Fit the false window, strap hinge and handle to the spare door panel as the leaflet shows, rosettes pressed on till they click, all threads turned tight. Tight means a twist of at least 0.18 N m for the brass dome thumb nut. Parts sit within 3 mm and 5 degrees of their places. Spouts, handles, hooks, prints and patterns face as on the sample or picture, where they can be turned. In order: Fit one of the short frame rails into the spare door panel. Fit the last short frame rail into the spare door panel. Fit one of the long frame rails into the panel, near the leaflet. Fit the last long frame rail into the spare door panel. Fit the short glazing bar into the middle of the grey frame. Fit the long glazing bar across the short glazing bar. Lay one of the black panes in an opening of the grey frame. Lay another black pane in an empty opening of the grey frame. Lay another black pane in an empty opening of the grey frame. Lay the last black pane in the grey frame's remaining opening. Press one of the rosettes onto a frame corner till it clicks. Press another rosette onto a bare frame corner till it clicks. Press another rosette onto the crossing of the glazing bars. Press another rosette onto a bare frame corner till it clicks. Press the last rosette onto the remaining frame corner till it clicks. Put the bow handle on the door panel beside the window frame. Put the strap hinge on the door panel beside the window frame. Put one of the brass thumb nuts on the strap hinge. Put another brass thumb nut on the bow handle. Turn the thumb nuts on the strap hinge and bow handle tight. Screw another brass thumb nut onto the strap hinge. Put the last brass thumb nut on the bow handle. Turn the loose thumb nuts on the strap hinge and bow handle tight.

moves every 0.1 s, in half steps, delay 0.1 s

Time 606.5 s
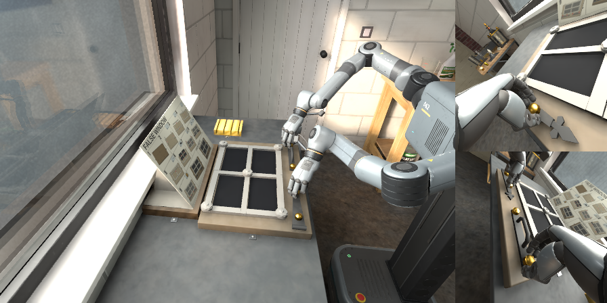C535 R574672517499600500426499433027t517525623i526569624m506568624r487540567e664581565 L564673434500600500561500579026t517474624i525431624m506432625r487460566e605606369

R500500500500510500500t500504500i500496500m500496500 L500500500500510500500t500499500i500504500m500505500e501490493
R499500501500520500500t500503500i500496500m500501500 L499500499500518500500i500504500m500504500e502486489
R500500500500530500500t499503500m500501500 L499500499500530500500t501488497i500504499m500504498r500500499
R503500497500540500500t500504499i500499500m500497499e518526510 L501500499500542500500t502476492i499508497m500508496r500500497
R501500499500550500500t502517495i499493498m500490497r500500498 L503500500500552500500t503470489i499511496m500510495
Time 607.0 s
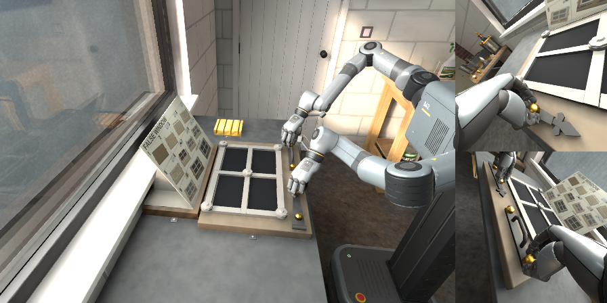C535 R574672517499600500414499448020t516529624i525565625m506567625r487540567e666583566 L564673434500600500576500565018t517471624i525436624m506438624r487460566e606603364

R500500500500556500500t504528489i499487495m500485494r500500497e516546512 L500498500500556500500t502473490r500500497
R499500499500566500500t504530487i499485494m500484493 L499498499500564500500i499513496r500500497
R500500500500584500500t504530487i499484494m500484493r500500497 L499498499500582500500t502475491r500500497
R497498500500600500500r500500497 L499498499501598501500t502476491i499512496r500500497e540468428
R497498500500606500500t504528488r500500497 L499500499501604501500t502477492i499511497m500509496r500500497
